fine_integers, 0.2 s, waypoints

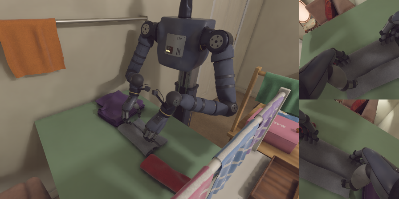R 427 -21 878, -14 25 -96, 98 -11 -17, 54, tips 14 12 124, 21 81 125, 4 81 125, -13 81 122, -28 84 109. L 443 120 878, -20 -21 -96, -98 12 18, 53, tips 15 -13 124, 21 -81 125, 4 -81 125, -12 -81 121, -28 -83 109. Base. Camera 905 490 1441, -65 -55 -53, -66 75 3
42703,-2073,87796,-21468,-18847,-823,5362,1446,1246,12399,2117,8103,12509,383,8114,12536,-1285,8134,12171,-2767,8366,10939,44305,12042,87841,19146,-21116,338,5298,1492,-1279,12414,2116,-8060,12534,402,-8092,12541,-1243,-8130,12135,-2791,-8348,10928,0,0,0

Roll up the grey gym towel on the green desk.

44320,-2139,87248,-21821,-19212,-1717,5911,1546,904,12399,2117,8445,12509,384,8456,12536,-1285,8576,12171,-2766,8703,10939,46015,11777,87335,19362,-21531,1278,5925,1488,-883,12414,2116,-8502,12534,402,-8435,12541,-1243,-8572,12135,-2740,-8686,10928,3,1,0
